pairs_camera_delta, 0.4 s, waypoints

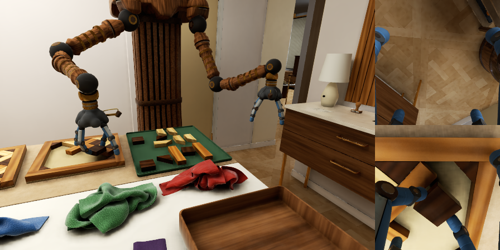R -407 99 949, -1 95 32, -39 29 -87, 54, tips 0 -37 178, 115 0 177, 0 37 178, -117 0 177. L 461 -48 1243, -1 95 32, -90 13 -41, 195, tips 0 110 179, 110 0 179, 0 -110 179, -110 0 179. Base. Camera 466, 1 -95 -32

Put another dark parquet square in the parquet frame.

R: position x=+0 y=+10 z=+4 grip=-15 thumb thumb_x=+0 thumb_y=+11 thumb_z=-4 index index_x=+1 index_y=+0 index_z=+0 middle middle_x=+0 middle_y=-16 middle_z=-6 ring ring_x=+0 ring_y=+0 ring_z=+0 | L: position x=+0 y=+0 z=+0 rotation rx=+0.0 ry=+0.0 rz=+0.1 | base forward=+0 left=+0 turn_left=+0.0
